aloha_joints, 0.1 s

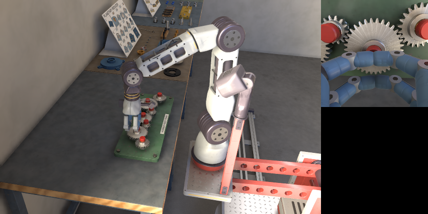R joints -23 -4 120 0 64 -71, 654 145 59, -1 0 -100, -7 100 0, 0, tips 19 -6 128, 18 4 128, -18 5 130, -18 -5 130. Torso joints 185. Base. Camera 403 1109 826, 12 -82 -55, -99 -17 3
[-0.406, -0.064, 2.098, 0.004, 1.115, -1.239, 0.00, 0.019, -0.006, 0.128, 0.018, 0.004, 0.128, -0.018, 0.005, 0.130, -0.018, -0.005, 0.130, 0.185, 0.000, 0.000, 0.000]

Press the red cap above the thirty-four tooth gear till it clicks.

[-0.404, -0.046, 2.137, 0.004, 1.057, -1.241, 0.00, 0.019, 0.009, 0.119, 0.018, -0.019, 0.112, -0.018, -0.020, 0.111, -0.018, 0.019, 0.111, 0.184, 0.000, 0.000, 0.000]
